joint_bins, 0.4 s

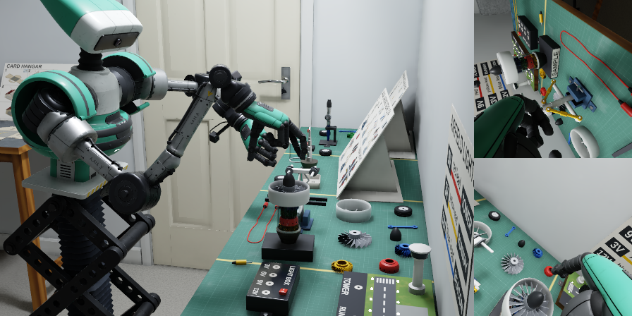R joints 57 12 -10 101 22 -105 10, 593 -177 246, 8 6 -100, 99 13 8, 96, tips 15 -12 123, 23 102 126, 6 106 126, -10 40 66, -21 40 59. L joints 82 53 -81 123 38 -54 -22, 548 95 147, 78 26 -57, -18 96 20, 10, tips 17 -29 106, 18 -65 108, 6 -43 74, -10 -40 66, -22 -39 60. Torso joints 237. Base. Camera 818 -1402 617, -24 93 -29, 97 24 -2

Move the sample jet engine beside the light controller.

135 136 117 121 134 131 139 255 128 128 128 128 128 128 128 128 128 128 128 128 128 128 128 130 139 145 136 149 110 168 27 128 128 128 128 128 128 128 128 128 128 128 128 128 128 128 128 128 128 128
